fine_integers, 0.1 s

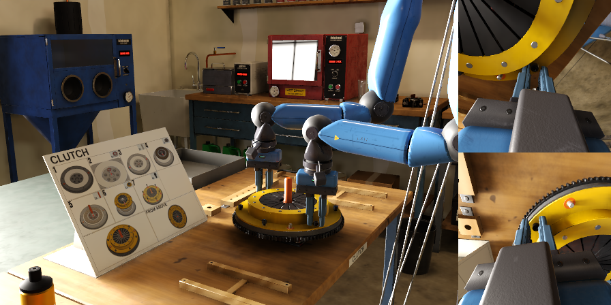R 460 -191 902, 0 0 -100, -97 26 0, 18. L 342 50 902, 0 0 -100, -97 26 0, 18. Base. Camera 516 1194 1343, 3 -97 -23, -100 -3 -1
45976,-19079,90197,-19088,24942,-7,1760,34158,5000,90223,19068,-24927,-10,1754,0,0,0

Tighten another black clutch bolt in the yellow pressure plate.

46387,-19129,90169,-24809,19260,-2,1760,33761,4949,90297,24785,-19250,1,1754,-1,0,0
